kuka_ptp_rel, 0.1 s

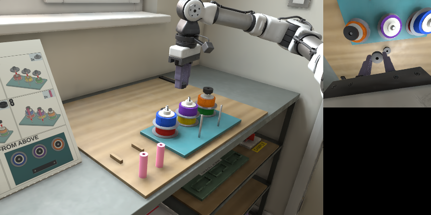R joints 57 94 -78 115 99 -99 -128, 679 2 117, 1 0 -100, -11 99 0, 31. Torso joints 563. Base. Camera 185 676 404, 59 -70 -41, -74 -67 7

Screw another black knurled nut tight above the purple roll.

PTP_REL {A1 -0.16, A2 1.05, A3 0.53, A4 2.78, A5 1.39, A6 0.28, A7 -8.14}
GRIP(21.0)
